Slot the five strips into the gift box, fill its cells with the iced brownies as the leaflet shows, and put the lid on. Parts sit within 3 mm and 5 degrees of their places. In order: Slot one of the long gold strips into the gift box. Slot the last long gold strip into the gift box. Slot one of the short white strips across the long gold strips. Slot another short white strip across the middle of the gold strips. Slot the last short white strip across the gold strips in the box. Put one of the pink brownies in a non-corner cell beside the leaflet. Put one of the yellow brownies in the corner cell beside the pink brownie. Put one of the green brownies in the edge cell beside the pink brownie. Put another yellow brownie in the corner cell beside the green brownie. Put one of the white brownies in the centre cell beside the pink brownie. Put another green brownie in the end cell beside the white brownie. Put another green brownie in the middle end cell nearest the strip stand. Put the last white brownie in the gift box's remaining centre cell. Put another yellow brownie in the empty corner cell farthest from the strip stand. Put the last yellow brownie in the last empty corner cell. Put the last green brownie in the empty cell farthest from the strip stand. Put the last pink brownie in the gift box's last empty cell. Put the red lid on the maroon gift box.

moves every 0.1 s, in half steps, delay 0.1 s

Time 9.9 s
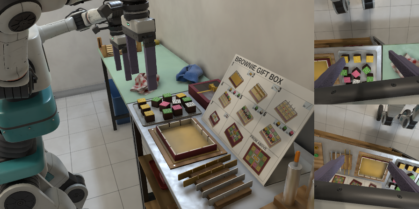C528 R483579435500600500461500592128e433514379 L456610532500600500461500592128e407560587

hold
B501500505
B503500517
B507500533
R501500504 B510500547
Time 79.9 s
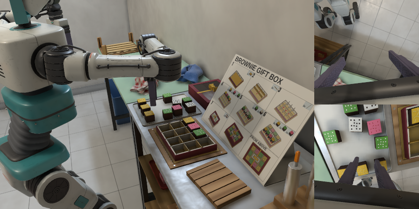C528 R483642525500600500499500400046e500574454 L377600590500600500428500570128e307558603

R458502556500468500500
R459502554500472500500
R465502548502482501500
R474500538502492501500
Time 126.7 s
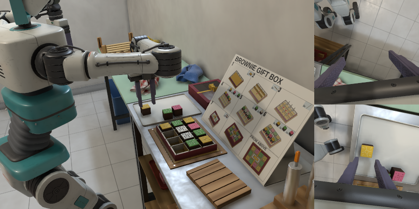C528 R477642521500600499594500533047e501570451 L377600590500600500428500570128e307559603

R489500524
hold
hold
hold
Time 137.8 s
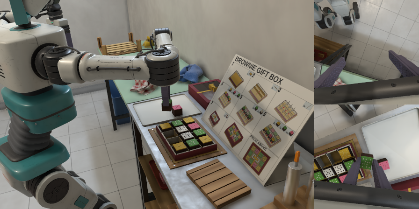C528 R499632498500600500526500597033e497566422 L377600590500600500428500570128e307558603

R502506467498534499500
R500506466498534499500
R500504466500534500500
R500504466500534500500
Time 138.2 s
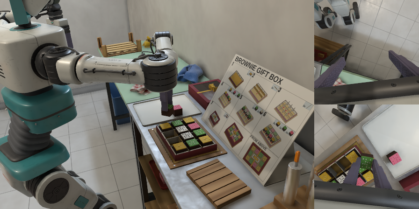C528 R500634492500600500548500588033e495567417 L377600590500600500428500570128e307558603

R500504466500534500500
R500502466500534500500
R500502465500536500500
R502502465500536500500
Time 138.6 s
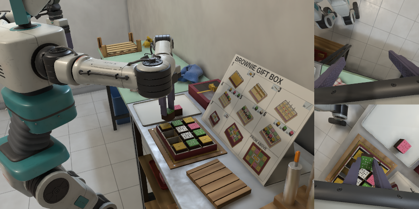C528 R500634484500600500570500572033e491567409 L377600590500600500428500570128e307558603

R502502467499534502500
R500504466499534502500
R499506468498534499500
R499508470498530499500
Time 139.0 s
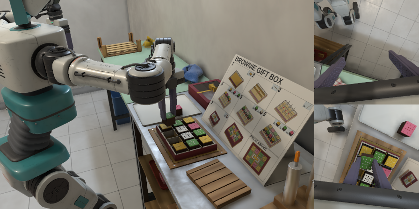C528 R500635476500600500587500550033e487567402 L377600590500600500428500570128e307558603

R500510471500520500500
R502512473500512500500
R501506484
hold
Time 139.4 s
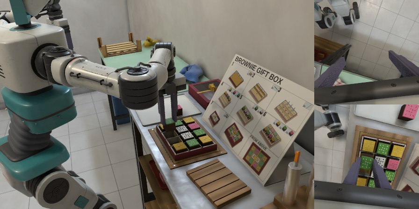C528 R500637470500600500594500534033e483567397 L377600590500600500428500570128e307558603

R500500500
hold
R500504500
R500520500
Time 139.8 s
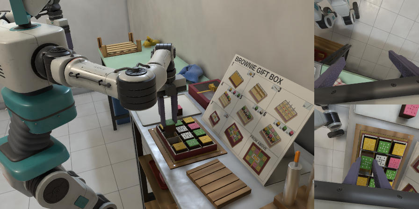C528 R500638469500600500594500534033e482567397 L377600590500600500428500570128e307558603

R500536500
R500540500
R500534500
R500526500
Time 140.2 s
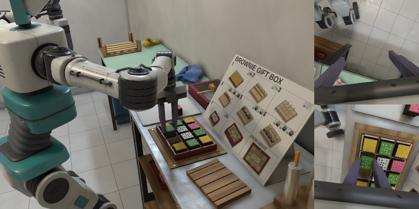C528 R500646469500600500594500534033e483568397 L377600590500600500428500570128e307558603

R500520500500502500505
R500512500
hold
hold
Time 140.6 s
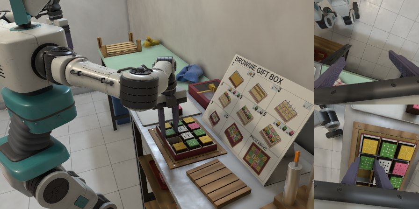C528 R500649469500600500594500534038e483568398 L377600590500600500428500570128e307558603

hold
hold
R501474502
R503450509500500500503
R508458542500502500500
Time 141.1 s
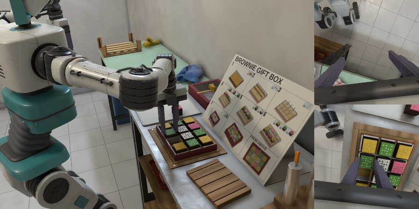C528 R500645470500600500594500534038e483568398 L377600590500600500428500570128e307558603

R517480576500504500506e549496567 Le498500499
R522496594
R522504599500504500509
R518508599
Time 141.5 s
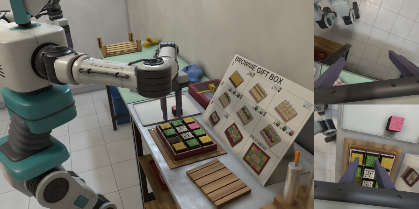C528 R504641489499600499595501531047e494568416 L377600590500600500428500570128e307558603

R520504600502504499500
R521504596502506499500
R519504589
R515502569501502498500
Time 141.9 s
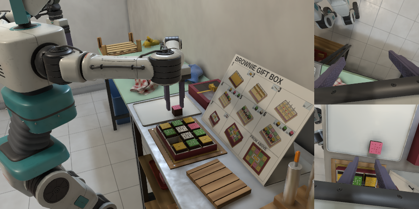C528 R508642508499600500596501528047e499569432 L377600590500600500428500570128e307558603

R511502547e505494545
R505502525
hold
hold
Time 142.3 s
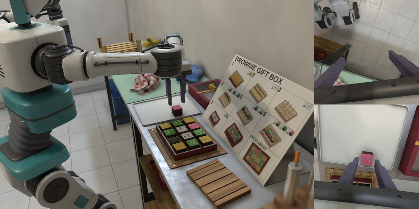C528 R510642517500600500596500527047e501568443 L377600590500600500428500570128e307558603

hold
R500500500
R500502500
R502516501
R502530501500498500497
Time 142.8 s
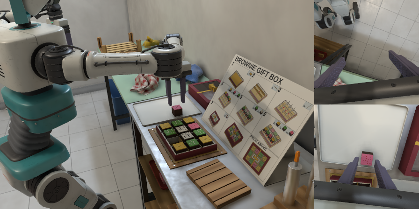C528 R510643517500600500596500527047e501569443 L377600590500600500428500570128e307558603

R500532500
R500526500
R500514500
R500504500500500500497
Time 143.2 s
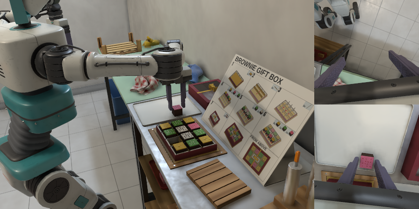C528 R510649517500600500596500528044e501571444 L377600590500600500428500570128e307558603

hold
R500500500500500500497
hold
R500498500500500500497
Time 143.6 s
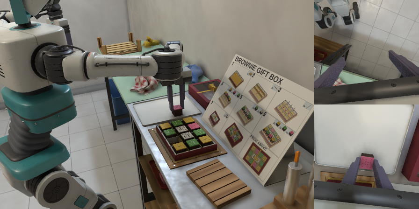C528 R510649517500600500596500528038e501571444 L377600590500600500428500570128e307558603

hold
R500500500500500500497
hold
hold
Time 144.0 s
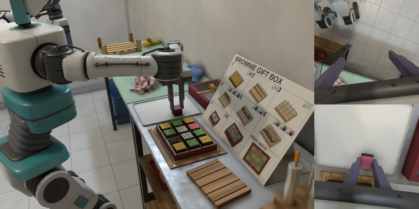C528 R510649517500600500596500528032e501571444 L377600590500600500428500570128e307558603

hold
R500472500
R499442496
R497432474
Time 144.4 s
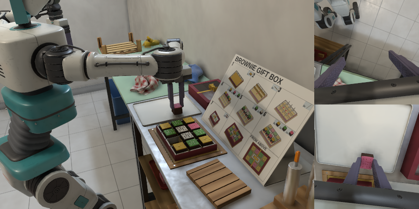C528 R510643517500600500596500528032e501569443 L377600590500600500428500570128e307558603

R494440444
R492464416
R489490398499498502500
R486500393
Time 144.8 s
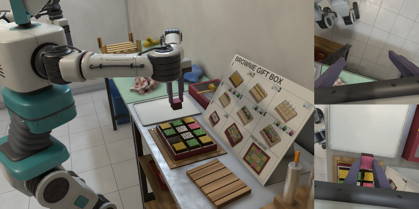C528 R509635500500600500596499529032e498566425 L377600590500600500428500570128e307558603

R486504393499498502500
R486502393
R487500392
R488502394498498501500
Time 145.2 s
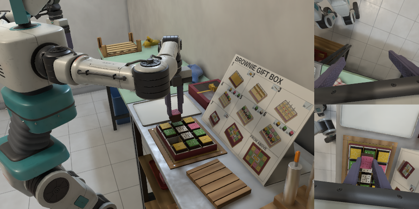C528 R506635479500600501596500530032e490567408 L377600590500600500428500570128e307558603

R490506403
R491512426
R494516450
R497512474
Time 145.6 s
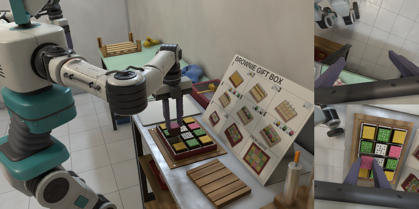C528 R504637460500600500595500530032e477567391 L377600590500600500428500570128e307558603

hold
hold
hold
R500520500
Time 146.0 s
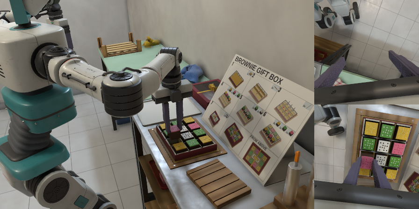C528 R504638458500600500595500530032e475566389 L377600590500600500428500570128e307558603

R501538498
R501540498
R500534500
R499528502
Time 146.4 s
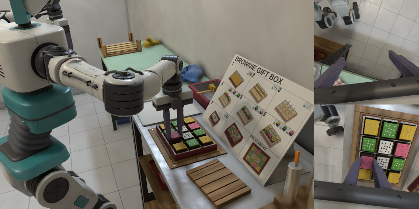C528 R504645458499600500595501530032e475566389 L377600590500600500428500570128e307558603

R502520501501500498506
R500512500
hold
hold
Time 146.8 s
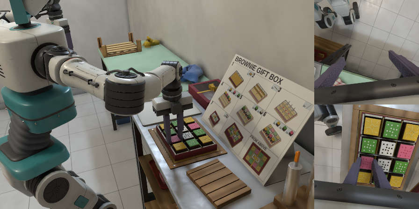C528 R504649458500600500595500530038e476567390 L377600590500600500428500570128e307558603

hold
hold
hold
R500472500
R503448505500498500500
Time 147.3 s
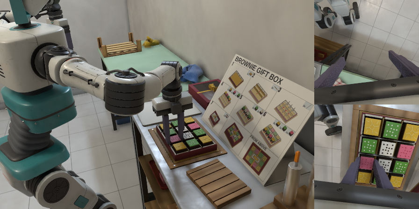C528 R504648458500600500595500530038e475566390 L377600590500600500428500570128e307558603

R515452532498488499500
R531466557494478498506
R536480567492472498500
R535490565492468498511
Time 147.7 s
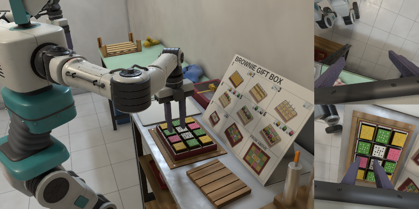C528 R507639464501600498592500539038e481567395 L377600590500600500428500570128e307558603

R533494562493466496500e548496569 Le500502500
R533494564493466494514e542492569
R535494565494466492500e536496567
R535496563493466494505e528496567
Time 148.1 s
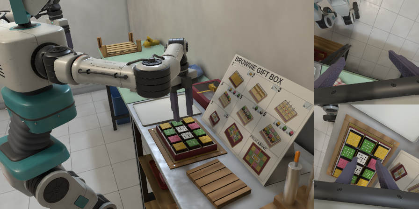C528 R515637479505600493579500561053e492567411 L377600590500600500428500570128e307558603

R535496565495466494500
R534496567496466493505
R533496564496466493500
R533494564496466493505
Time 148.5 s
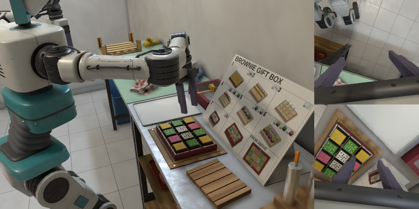C528 R523636494512599491560500580063e498566427 L377600590500600500428500570128e307558603

R535492565497466491500
R537492565497464491503
R537494565498464491500
R536494567498466491500
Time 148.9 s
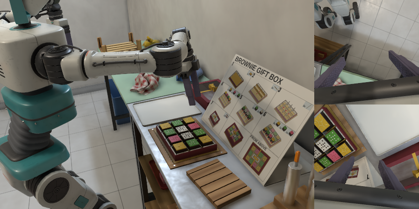C528 R531634510520598492533501594071e501566444 L377600590500600500428500570128e307558603

R539494566499466489500
R539494566501466490500
R539494564501466490500
R539496566501466490500
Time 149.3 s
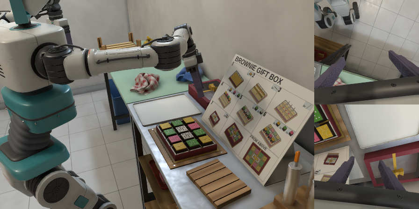C528 R540633525528596498507500600071e500565456 L377600590500600500428500570128e307558603

R540500567501466490500
R541502565503466490500
R542502563503470490500
R540504560502474492500
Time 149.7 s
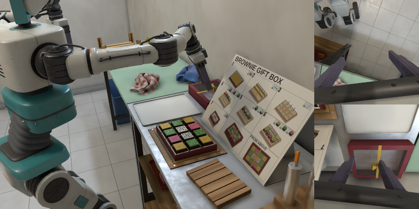C528 R549633539534594506481500598071e498567467 L377600590500600500428500570128e307558603

R534508552501484496500
R528508538502494499500
R516504522
hold
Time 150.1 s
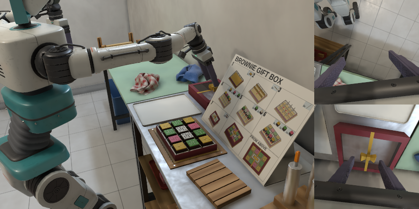C528 R556635549535593510471500596071e495568478 L377600590500600500428500570128e307558603

R500500500501500498500
hold
hold
R502518501
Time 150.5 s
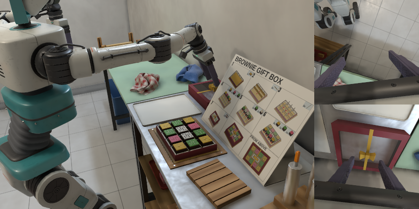C528 R556635550536593511471500596071e495568477 L377600590500600500428500570128e307558603

R504536501
R502540501
R502532501
R500520500
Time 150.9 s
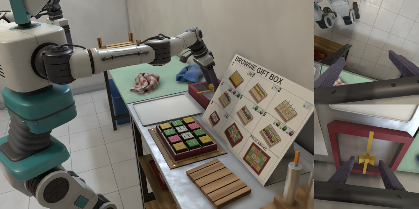C528 R557642550536593511471500596071e494572478 L377600590500600500428500570128e307558603

hold
hold
R500498500500500500464
hold
hold
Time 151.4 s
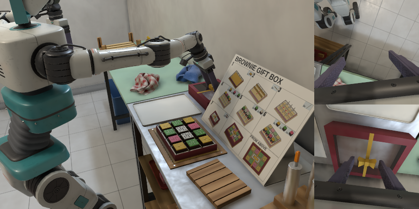C528 R557643550536593511471500596071e494572478 L377600590500600500428500570128e307558603

R500500500
hold
hold
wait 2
R500474500
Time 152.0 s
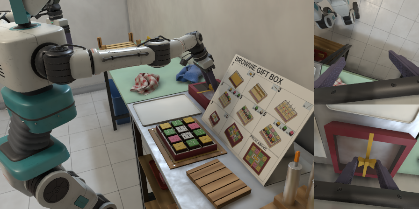C528 R557643550536593511471500596053e494572478 L377600590500600500428500570128e307558603

R498446499
R490424497
R477418493
R447436482
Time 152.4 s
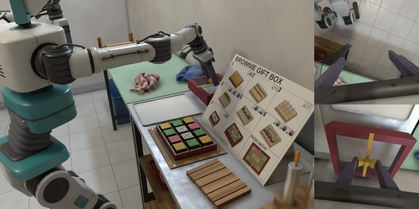C528 R555630549536593511471500596053e496565475 L377600590500600500428500570128e307558603

R421460472
R407476468499500502500e515476438
R404482467499500504500
R405486463
